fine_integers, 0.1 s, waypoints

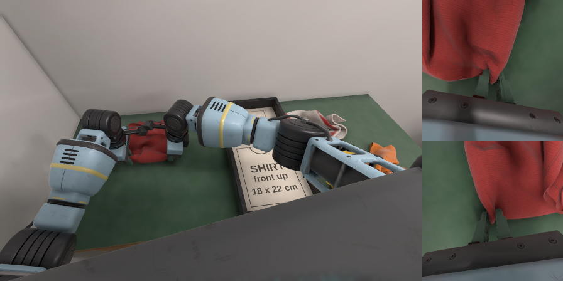R 540 20 818, 9 27 -96, 99 -15 5, 14. L 559 164 817, 8 -1 -100, -99 13 -8, 14. Base. Head -15 52. Camera 128 -20 1399, 59 -16 -79, -26 -97 0
53981,1967,81801,-22483,-19459,-3683,1404,55898,16433,81708,-20374,23219,-906,1406,0,0,0,-2626,9091

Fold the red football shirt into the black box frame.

53952,1986,81592,-22405,-19406,-3515,1185,55906,16442,81285,-20483,23209,-782,1249,3,29,1,-2630,9088
